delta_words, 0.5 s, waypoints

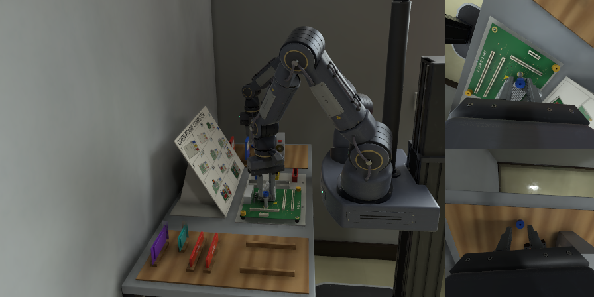R 106 633 1822, 0 100 0, 100 0 -5, 33. L 110 610 1221, 1 100 0, -97 1 -25, 27. Base. Camera 679, -2 35 94, 100 5 0

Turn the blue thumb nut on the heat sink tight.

R right 0 L away 2 ccw 64 B500500500
